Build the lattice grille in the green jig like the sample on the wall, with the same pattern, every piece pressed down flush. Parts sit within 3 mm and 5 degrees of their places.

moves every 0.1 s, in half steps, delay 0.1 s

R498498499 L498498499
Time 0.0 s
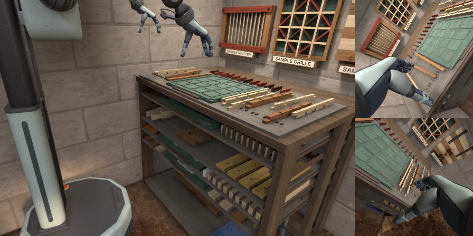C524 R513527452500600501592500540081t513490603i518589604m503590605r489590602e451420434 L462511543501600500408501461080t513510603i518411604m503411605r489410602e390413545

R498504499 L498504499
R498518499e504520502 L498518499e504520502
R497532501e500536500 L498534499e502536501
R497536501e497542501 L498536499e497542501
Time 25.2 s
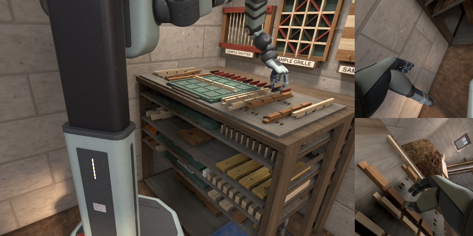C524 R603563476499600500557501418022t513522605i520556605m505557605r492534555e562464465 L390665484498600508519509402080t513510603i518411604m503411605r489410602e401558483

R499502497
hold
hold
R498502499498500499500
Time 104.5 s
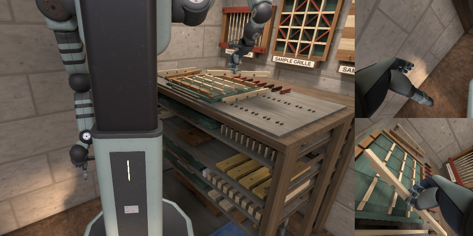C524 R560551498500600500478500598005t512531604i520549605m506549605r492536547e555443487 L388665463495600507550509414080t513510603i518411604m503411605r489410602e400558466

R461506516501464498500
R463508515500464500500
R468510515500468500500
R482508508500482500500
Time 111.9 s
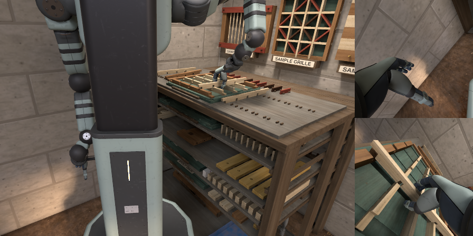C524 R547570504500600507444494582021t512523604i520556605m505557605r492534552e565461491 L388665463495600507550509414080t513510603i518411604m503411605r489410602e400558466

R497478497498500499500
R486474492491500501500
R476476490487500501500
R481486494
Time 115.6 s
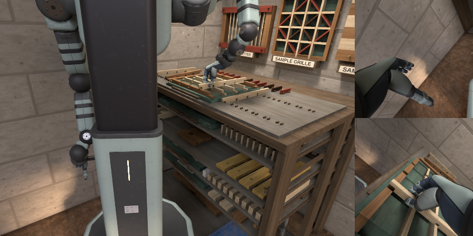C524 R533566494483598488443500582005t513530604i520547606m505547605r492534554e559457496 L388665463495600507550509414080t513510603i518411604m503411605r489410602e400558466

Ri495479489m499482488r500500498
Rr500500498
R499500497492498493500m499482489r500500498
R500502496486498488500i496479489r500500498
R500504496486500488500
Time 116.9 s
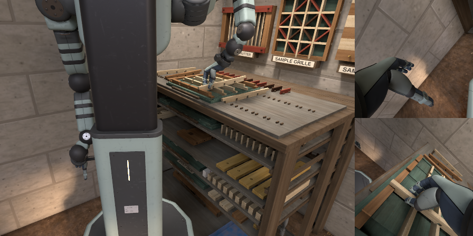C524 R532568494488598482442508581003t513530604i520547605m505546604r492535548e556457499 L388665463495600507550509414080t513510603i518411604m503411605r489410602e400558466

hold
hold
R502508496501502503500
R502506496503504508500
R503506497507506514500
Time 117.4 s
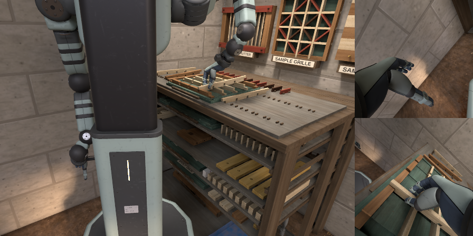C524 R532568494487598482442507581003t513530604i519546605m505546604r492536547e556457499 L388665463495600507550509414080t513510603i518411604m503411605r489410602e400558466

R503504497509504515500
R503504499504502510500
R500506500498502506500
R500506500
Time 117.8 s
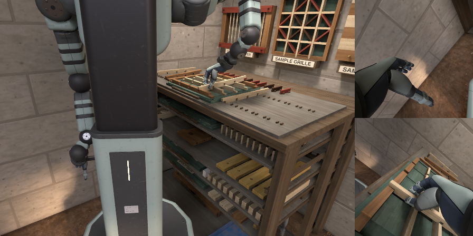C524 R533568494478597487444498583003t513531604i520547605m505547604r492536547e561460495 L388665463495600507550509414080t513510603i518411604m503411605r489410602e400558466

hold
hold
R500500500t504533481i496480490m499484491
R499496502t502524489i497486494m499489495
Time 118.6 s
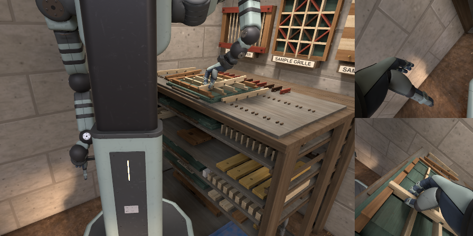C524 R533567494477596486444499583008t513528604i520548606m505548605r492536547e561459495 L388665463495600507550509414080t513510603i518411604m503411605r489410602e400558466

Rt500500499i500501499m500501499
Rt500498499i500503499m500503499
Rt500495500i500507500m500506500r500499502
Rt500494501m500506501r500498505
Rt500497501m500505501r500498506
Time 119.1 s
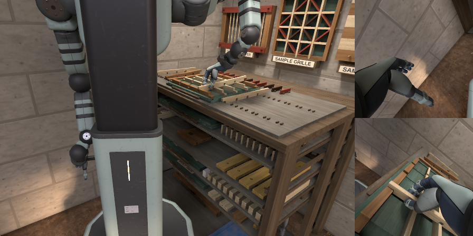C524 R533567495477596485444499583013t513526603i520552605m505551604r492536547e561459495 L388665463495600507550509414080t513510603i518411604m503411605r489410602e400558466

R499496497i500502500r500499505
R499488497r500500503
R499482497501500498500r500500502
R507482503505500493500
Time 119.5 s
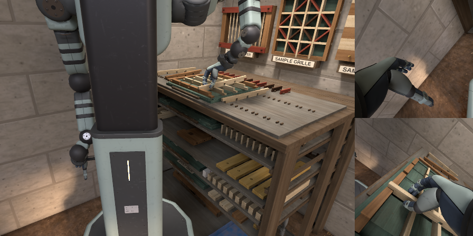C524 R533566495477596485444499583021t513522604i520556605m505556605r492534554e560458495 L388665463495600507550509414080t513510603i518411604m503411605r489410602e400558466

R517486511510498487500r500500501
R527492520512496481500
R531496524515496480500
R530500521515498480500
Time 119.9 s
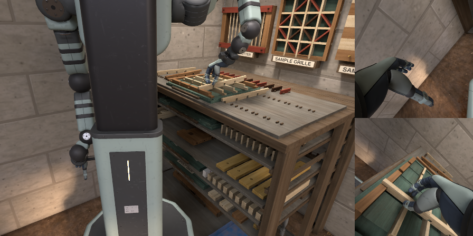C524 R537564497486599491443500582021t513522604i520556605m505556605r492534555e558454495 L388665463495600507550509414080t513510603i518411604m503411605r489410602e400558466

R524500514511498483500
R516500509509498489500
R508502506506498492500
R502510501503500497500
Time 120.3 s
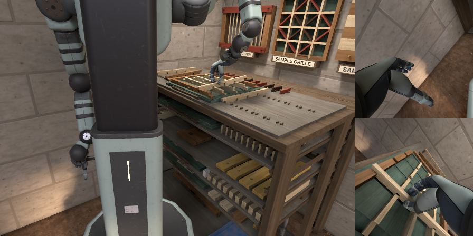C524 R543564502498600500441499581021t513522604i520556605m505556605r492534555e558453495 L388665463495600507550509414080t513510603i518411604m503411605r489410602e400558466

R500516500
R499512497
hold
hold
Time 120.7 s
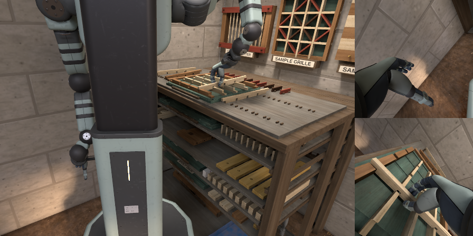C524 R544567502500600501441499581021t513522604i520556605m505556605r492534555e559456494 L388665463495600507550509414080t513510603i518411604m503411605r489410602e400558466

hold
R498498499t500504500i500496500m500496500
Rt500505500i500495500m500495500
Rt500505500i500495500m500495500
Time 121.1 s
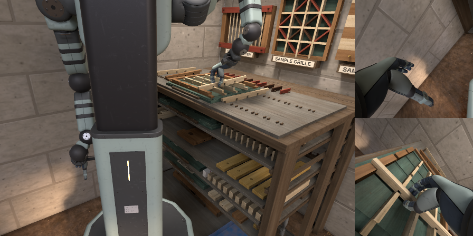C524 R543567502500600501441499581020t513523605i520555605m505555605r492534555e559456494 L388665463495600507550509414080t513510603i518411604m503411605r489410602e400558466

Rt500505500i500495500m500495500
Rt499503500i500495500m500495500
Rt499499500i500494500m500494500
Ri500494500m500494500
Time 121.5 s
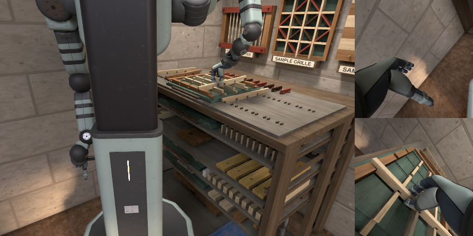C524 R544567502500600501441499581009t513528605i520549606m505549606r492534555e559456494 L388665463495600507550509414080t513510603i518411604m503411605r489410602e400558466

Rt501510497i499496498m500496498
Rt503527489i498490495m499491494r500500498
Rt505538479i496485491m498485489
Rt506539476i496481490m498482488r500500497
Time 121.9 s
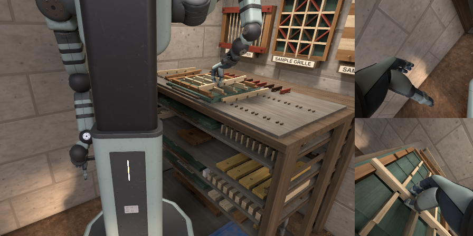C524 R544567502500600501441499581005t513528604i520546605m506546605r492534555e559456495 L388665463495600507550509414080t513510603i518411604m503411605r489410602e400558466

Ri494481490
R499498497506502502500t505538477r500500498
R500498494514506508500r500500498
R502500494517506511500r500500498
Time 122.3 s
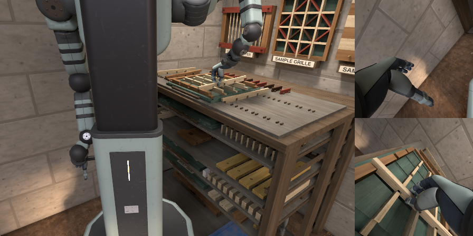C524 R544567502499600502442497581004t512530604i519547605m505546605r492534552e561457494 L388665463495600507550509414080t513510603i518411604m503411605r489410602e400558466

R502504494517504511500
R502508496513502510500i496480489m498480487r500500498
R501510498
R500512500497500497500
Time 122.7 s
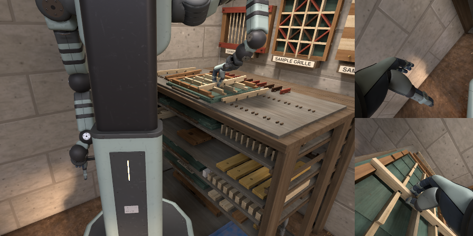C524 R544567501491599514445483582003t512531604i520547605m505547605r492534550e568463487 L388665463495600507550509414080t513510603i518411604m503411605r489410602e400558466

R497516501487500490500t507536478r500501499
R497514501485500489500
Rt506537477i495480490m498481488r500501499
hold
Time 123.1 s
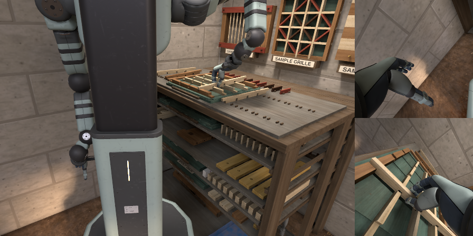C524 R544567502495599509445490583003t512531604i520546605m506547605r492535548e565460490 L388665463495600507550509414080t513510603i518411604m503411605r489410602e400558466

hold
R499506497493500497500r500501499
R499500497490500494500
R496502498492500494500
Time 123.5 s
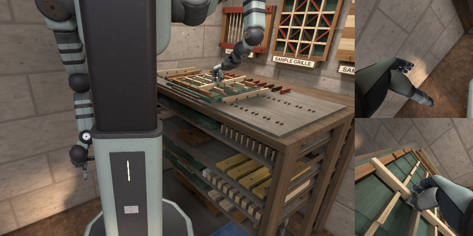C524 R544567502496600507445492583003t512531604i520547605m505547605r492536547e564459491 L388665463495600507550509414080t513510603i518411604m503411605r489410602e400558466

R497502497493500495500
R497506497
R497510497
R500512496
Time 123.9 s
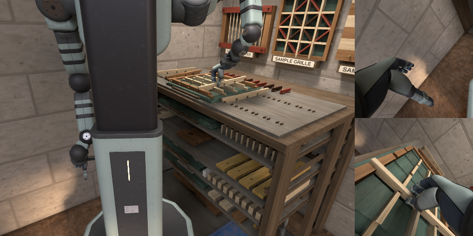C524 R543567502499600502445498583003t512530604i520546605m505547605r492536547e561457493 L388665463495600507550509414080t513510603i518411604m503411605r489410602e400558466

R501514498
R501514498
hold
hold
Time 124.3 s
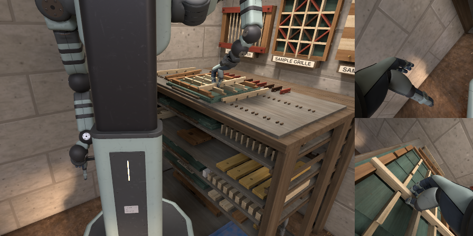C524 R543568502499600502445498583003t511530604i520546605m505547605r492536547e562458493 L388665463495600507550509414080t513510603i518411604m503411605r489410602e400558466

R501504498t506532483i496484493m499485492
R500496500t504523490i497489495m500489495
Rt501508498i498496499m500496499
R498498499t499500500i499500500m499500500
hold
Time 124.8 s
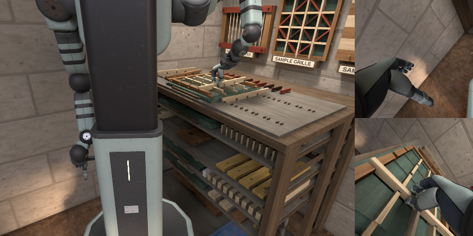C524 R544568502499600502445498583005t512529604i520547605m507547605r492536547e561457493 L388665463495600507550509414080t513510603i518411604m503411605r489410602e400558466

Rt499500499i500501499m499501499
hold
Rt499499499i500503499m499503499
Rt500495499i500508500m500507500r500499502
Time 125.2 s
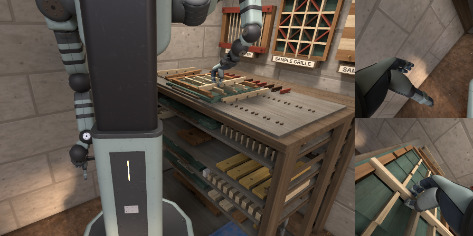C524 R544567502500600502445498583009t512527604i520548605m505549605r492536547e561457493 L388665463495600507550509414080t513510603i518411604m503411605r489410602e400558466

Rt501494500r500499504
Rt501496501r500499504
Rt501499501r500499505
R499490497m500501500r500499504
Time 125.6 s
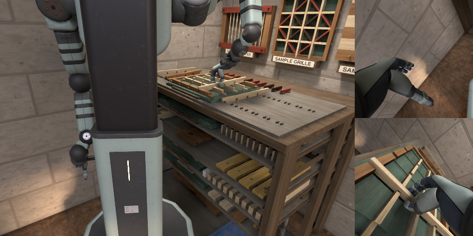C524 R544567502500600502445498583021t512522604i520555605m505555605r492535550e561457493 L388665463495600507550509414080t513510603i518411604m503411605r489410602e400558466

R500482500r500499504
R510480506500498500500
R524484516
R541490527498498499500
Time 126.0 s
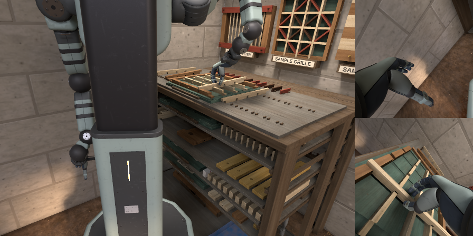C524 R545565503500600502444498583021t513522605i520556605m505556605r492534555e559454494 L388665463495600507550509414080t513510603i518411604m503411605r489410602e400558466

R549496533498498499500
R545498532499498497500
R538500524499498497500
R525500517500498500500
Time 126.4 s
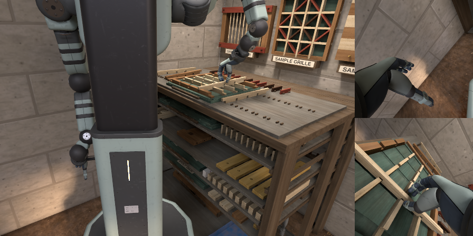C524 R555564510500600500443500582021t513522605i520556605m505556605r492534555e557453494 L388665463495600507550509414080t513510603i518411604m503411605r489410602e400558466

R515502511
R506514502
R501524498
R498516499
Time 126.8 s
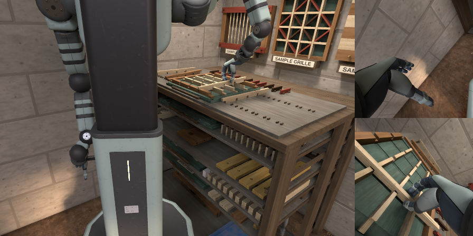C524 R559565513500600500442500582021t513522605i520556605m505556605r492534555e559455494 L388665463495600507550509414080t513510603i518411604m503411605r489410602e400558466

R498504499
hold
hold
Rt500504500i500498500m500497500
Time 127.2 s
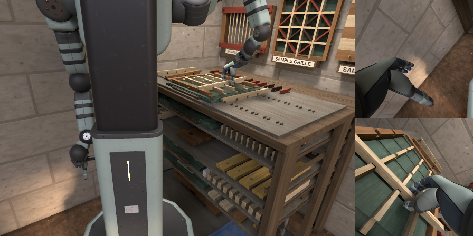C524 R559567513500600500442500582021t513522605i520556605m505556605r492534555e560457494 L388665463495600507550509414080t513510603i518411604m503411605r489410602e400558466

Rt500506500i500496500m500496500
Rm500496500
Rt500505500i500496500m500496500
Rt500500499i500496500m500496500
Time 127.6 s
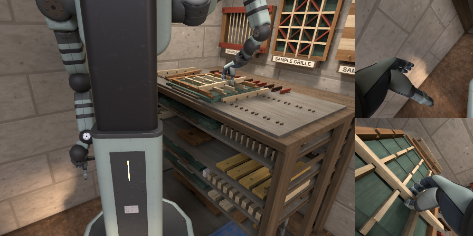C524 R559567513500600500442500582013t513527605i520553605m505552605r492534555e560457494 L388665463495600507550509414080t513510603i518411604m503411605r489410602e400558466

Rt500500499i500496500m500496500
Ri500496500m500496500
Rt500499500i500495500m500495500
Ri500495500m500497500
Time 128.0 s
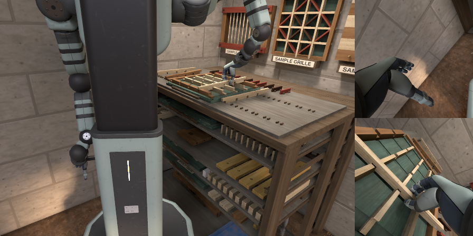C524 R559567513500600500442500582009t513527604i520548605m505548605r492534555e560457494 L388665463495600507550509414080t513510603i518411604m503411605r489410602e400558466

Rt500501500i499500500m500499500
Rt502517494i498494497m500494496r500500499
Rt504531486i497487493m499487492r500500497
Rt505538478i496482490m498483488
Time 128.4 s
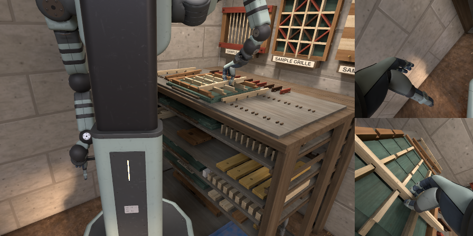C524 R559567513500600500442500582006t513527604i520546605m505546605r492534555e560457494 L388665463495600507550509414080t513510603i518411604m503411605r489410602e400558466

Rt505536479m498483489
Rt505536479i495482491m498482489r500500498
Rm498482489r500500498
R499498497504500502500i496481490r500500498
R499500497512504507500
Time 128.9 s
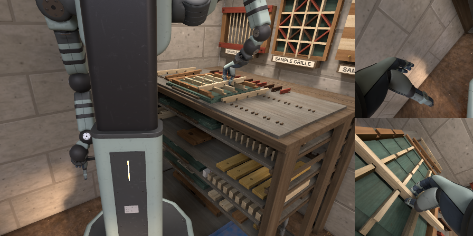C524 R559567513500600500442500582004t513529603i519546605m506546605r492534551e560457494 L388665463495600507550509414080t513510603i518411604m503411605r489410602e400558466

R500502496519504512500r500500498
R500506496521502513500
R499510497515500511500
R498514499m498481488r500501498
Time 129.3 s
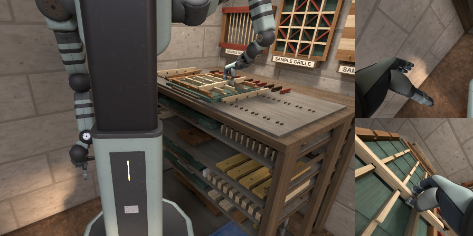C524 R559568513493599512445486582003t512530603i519546605m505546605r492534549e567461488 L388665463495600507550509414080t513510603i518411604m503411605r489410602e400558466

R497516501498500499500
R497518501492500494500
R498516499488500493500
R498514499488500493500r500501500
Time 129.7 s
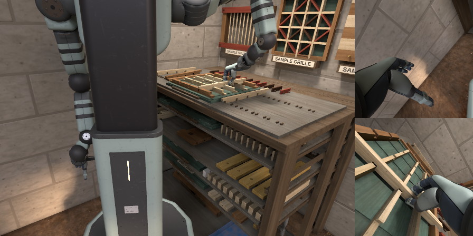C524 R559569513493599513444485582003t512530603i519546605m506546605r492535547e568463488 L388665463495600507550509414080t513510603i518411604m503411605r489410602e400558466

R499514497490500494500
hold
hold
R500506496501502503500
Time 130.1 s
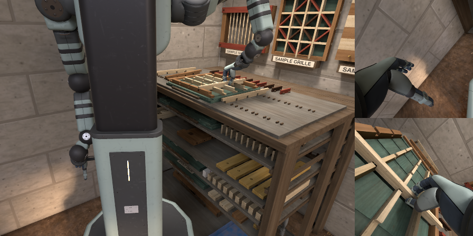C524 R559569513497600507444492582003t512530603i519545605m506546605r492536547e565460491 L388665463495600507550509414080t513510603i518411604m503411605r489410602e400558466

R500502496505502504500
R502502494508500506500
R503502493510500506500
R501504492
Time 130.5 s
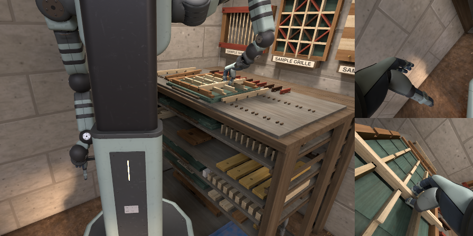C524 R559569513494599511445488582003t512530603i519546605m506546605r492536547e566462489 L388665463495600507550509414080t513510603i518411604m503411605r489410602e400558466

R500506494
R499508497492500494500
R498510499485500489500
R498512499483500489500
